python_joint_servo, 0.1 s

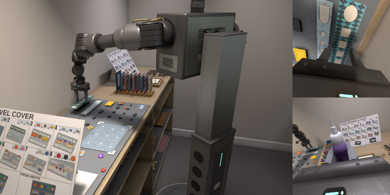R joints 46 72 -76 123 15 -13 -115, 556 -281 1163, 81 56 -14, 57 -82 0, 32. L joints 81 26 -115 48 -63 13 63, 637 373 922, 1 1 -100, 81 59 1, 55. Torso joints 882. Base. Camera -639 838 1467, 73 -57 -38, -62 -79 0
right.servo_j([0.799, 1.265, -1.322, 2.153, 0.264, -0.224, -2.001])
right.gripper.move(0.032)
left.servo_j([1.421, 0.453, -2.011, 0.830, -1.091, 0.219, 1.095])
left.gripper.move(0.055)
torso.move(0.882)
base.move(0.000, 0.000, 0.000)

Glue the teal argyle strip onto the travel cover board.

right.servo_j([0.798, 1.264, -1.322, 2.151, 0.265, -0.222, -2.001])
right.gripper.move(0.000)
left.servo_j([1.450, 0.647, -1.968, 1.209, -1.095, 0.069, 1.229])
left.gripper.move(0.050)
